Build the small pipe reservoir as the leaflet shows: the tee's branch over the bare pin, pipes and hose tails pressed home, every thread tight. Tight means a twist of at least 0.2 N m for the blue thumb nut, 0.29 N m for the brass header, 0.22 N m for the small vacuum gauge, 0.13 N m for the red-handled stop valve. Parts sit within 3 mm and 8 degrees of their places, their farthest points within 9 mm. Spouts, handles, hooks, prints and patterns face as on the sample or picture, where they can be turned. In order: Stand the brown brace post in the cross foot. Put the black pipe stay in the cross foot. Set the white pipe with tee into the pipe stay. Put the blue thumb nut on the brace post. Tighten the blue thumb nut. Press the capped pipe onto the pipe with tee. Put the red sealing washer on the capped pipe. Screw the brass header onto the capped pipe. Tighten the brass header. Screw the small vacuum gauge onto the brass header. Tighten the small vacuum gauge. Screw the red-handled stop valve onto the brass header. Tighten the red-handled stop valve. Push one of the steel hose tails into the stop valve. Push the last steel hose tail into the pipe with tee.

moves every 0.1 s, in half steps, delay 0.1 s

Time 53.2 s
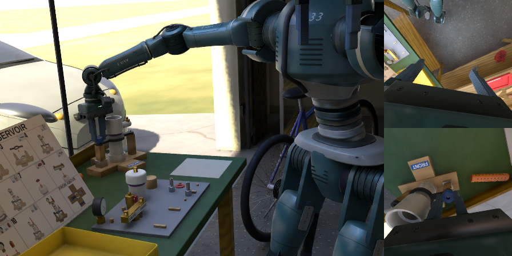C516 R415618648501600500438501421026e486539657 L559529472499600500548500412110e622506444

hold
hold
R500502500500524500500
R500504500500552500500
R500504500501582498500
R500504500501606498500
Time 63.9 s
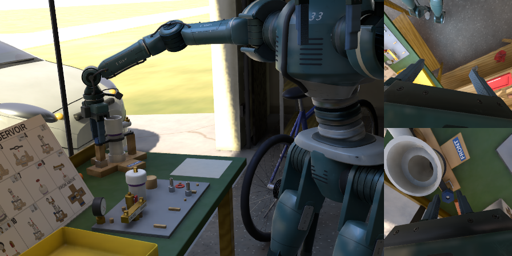C516 R415619648501600501564500423040e484536655 L559529472499600500548500412110e622506444

R500500500502382501500
R499498497502380501500
R500500500500380500500
R500502500500380500500
R500502500500380500500
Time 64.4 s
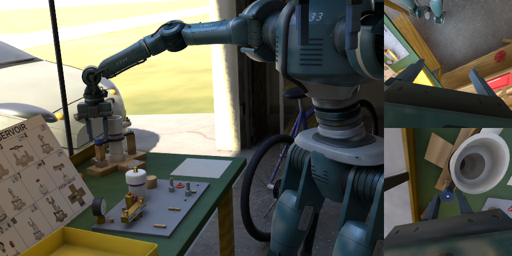C516 R415619648501600501599499516040e484536655 L559529472499600500548500412110e622506444

R500500500500380500500
R500500500499382502500
R500500500499380502500
R500500500500378500500e499496497
R500500500500380500500
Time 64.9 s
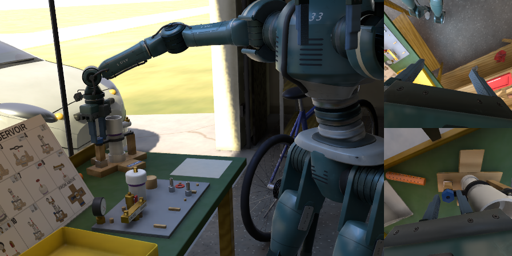C516 R415619648501600500532499595040e485538656 L559529472499600500548500412110e622506444

R498500499499380502500
R500500500500380500500
R500500500502380501500
R500500500499380502500
R500500500499380502500
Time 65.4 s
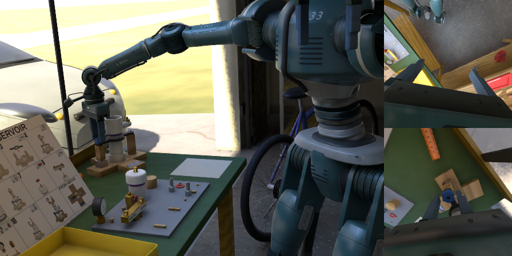C516 R415619648501600501431500572040e485538656 L559529472499600500548500412110e622506444

R499500502500380500500
R500500500500380500500
R500500500500380500500
R502500501502382501500
R500500500500384500500e501494498
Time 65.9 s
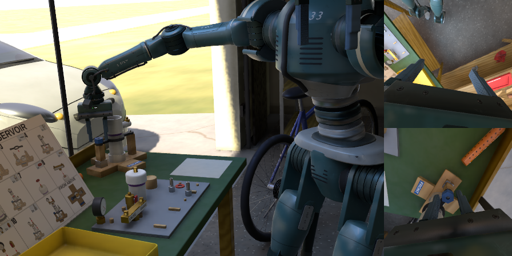C516 R415619648501600500404501472040e485539656 L559529472499600500548500412110e622506444

R500500500500404500500
R498500499500432500500
R500500500500462500500
R500500500500486500460
hold
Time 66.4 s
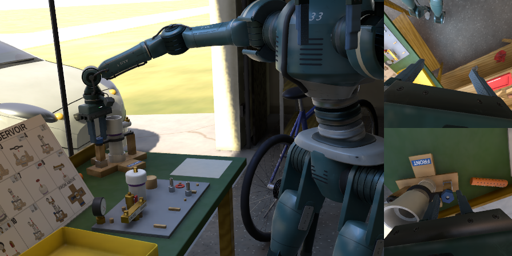C516 R415619648501600501449501414040e485539656 L559529472499600500548500412110e622506444

hold
hold
hold
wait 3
R500510500
R500518500500504500500
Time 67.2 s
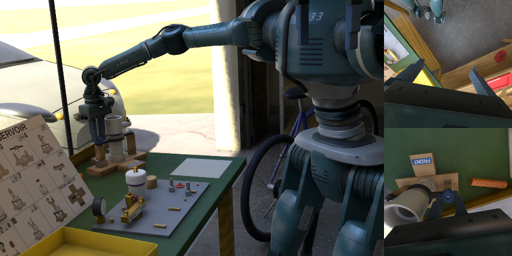C516 R415619648501600501450501414026e485539656 L559529472499600500548500412110e622506444

R500520500500528500500
R500520500500554500500
R500520500500576500500
R500520500498588499500
R500520500498588499500
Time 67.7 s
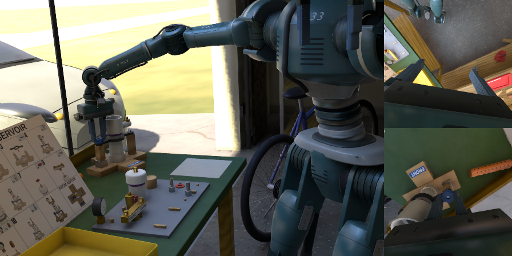C516 R415619648500600501418501443026e485539656 L559529472499600500548500412110e622506444

R500520500501580498500
R500520500501560498500
R500520500500540500500
R502520501500520500500
R502520501498508499500
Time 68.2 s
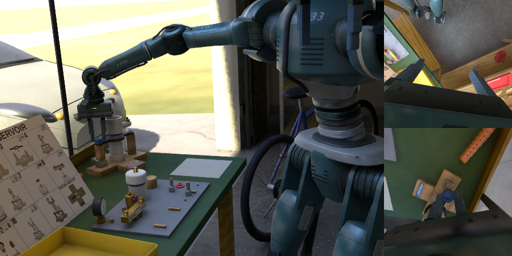C516 R415619648500600501400500494026e485539655 L559529471499600500548501412110e622506444

hold
hold
R501520498501524498500
R501520498501550498500
R501520498498564499500
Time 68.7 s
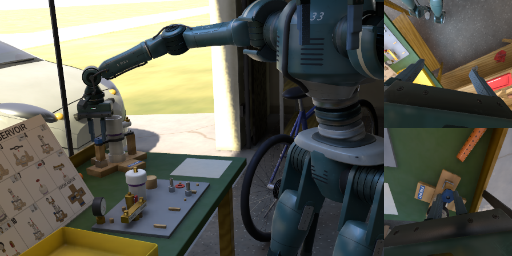C516 R415619648501600501400500507026e485539655 L559529472499600500548500412110e622506444

R502520501498566499500
R501520498498554499500e496498495
R501520498499538497500
R501520498499520497500
hold
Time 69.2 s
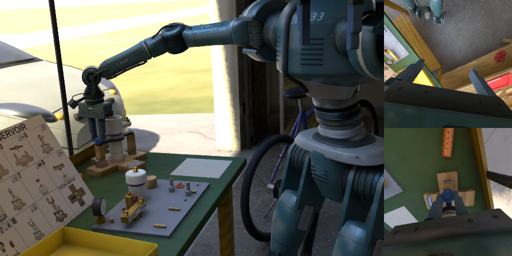C516 R415619648501600501414500551026e484538655 L559529472499600500548500412110e622506444

hold
R503520499498524499500
R503520499498550499500
R503520499498566499500
R501520498498566499500
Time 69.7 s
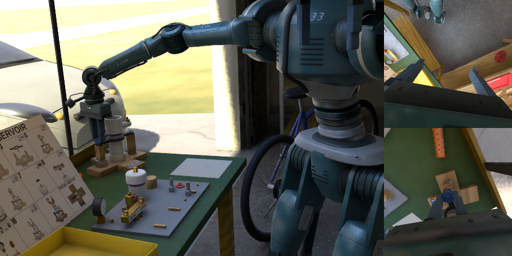C516 R415619648500600501429500570026e485538655 L559529472499600500548500412110e622506444

R501520498498554499500
R501520498498538499500
R501520498498520499500
hold
hold
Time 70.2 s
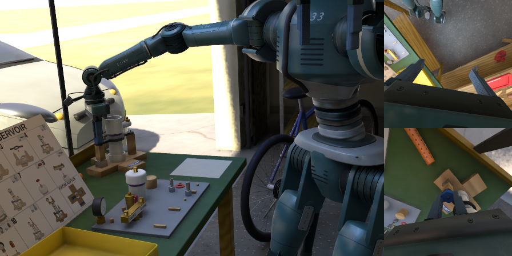C516 R415619648500600501458499591026e485538655 L559529472499600500548500412110e622506444

R501520498498524499500
R501520498498550499500
R501520498498564499500
R501520498498566499500
R501520498498556499500
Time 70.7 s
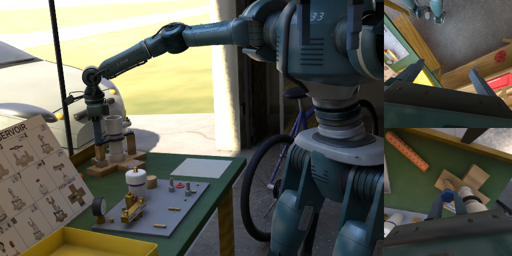C516 R415619648500600501492499600026e484538655 L559529472499600500548500412110e622506444

R501520498498538499500
R501520498498520499500
hold
hold
R501520498498524499500
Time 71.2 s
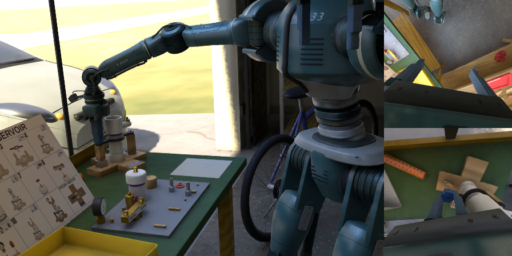C516 R415619648501600501517499599026e484538655 L559529472499600500548500412110e622506444

R501520498498550499500
R501520498498564499500
R501520498498566499500
R501520498498554499500
R501520498498538499500
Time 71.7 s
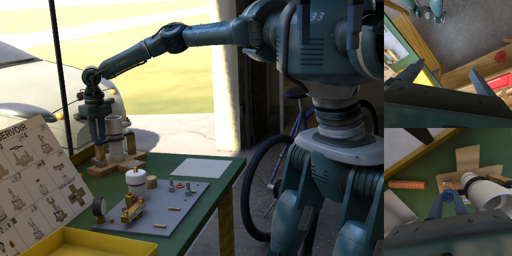C516 R415619648501600501559499581026e484538655 L559529472499600500548500412110e622506444

R501520498498520499500
hold
hold
R501520498498524499500e499496494
R501520498498550499500e499496494
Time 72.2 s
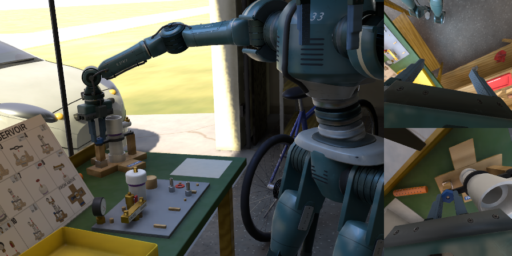C516 R415619648501600501570499571026e484538655 L559529472499600500548500412110e622506444

R501520498498564499500
R501520498498566499500
R501520498498556499500
R501520498497538501500
R501520498497520501500
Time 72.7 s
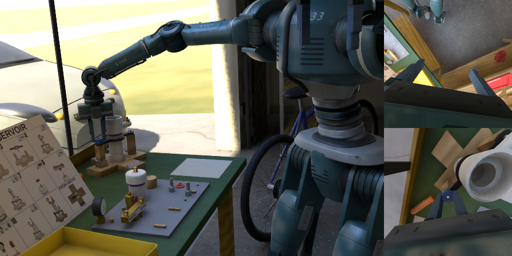C516 R415619648501600502596499527026e484537654 L559529472499600500548500412110e622506444

hold
hold
R501520498498528499500
R501520498498554499500
R501520498498558499500
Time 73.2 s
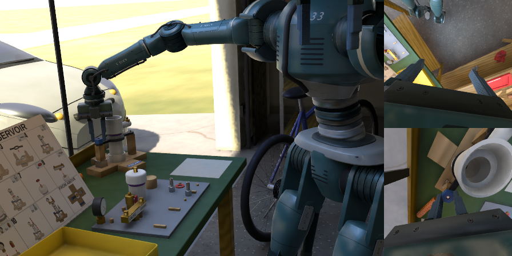C516 R415619648501600501600499509026e484537654 L559529472499600500548500412110e622506444

R501520498498546499500
R503520499498526499500
R503520499498512499500
hold
hold
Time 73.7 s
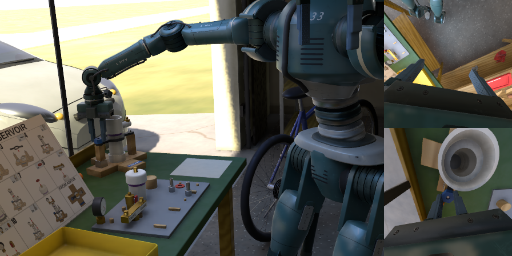C516 R415619648501600501599500484026e484536654 L559529472499600500548500412110e622506444

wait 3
R501514498
R501510498
R503504499498502499500
R503500499500500500510
hold
hold
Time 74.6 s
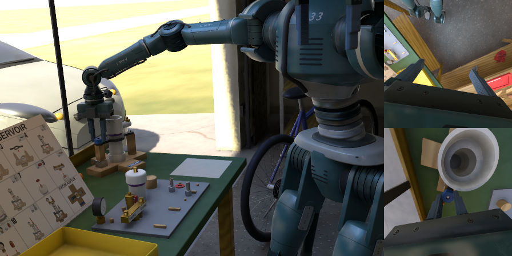C516 R415619648501600501599500484030e484536655 L559529472499600500548500412110e622506444

R500500500
R500498500
R500482500
R500462500
R503446492
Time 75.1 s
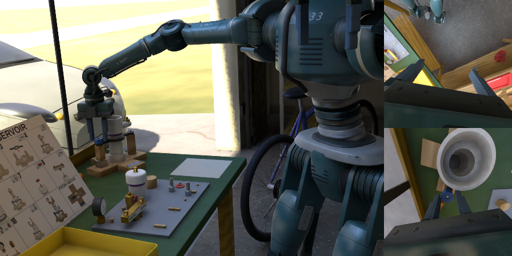C516 R416618648501600501599499484036e485535656 L559529472499600500548500412110e622506444

R509444482498498499509
R521460464498496499500
R534482443500494500519
R546498420500492500500
R553506406500490500514e506488506
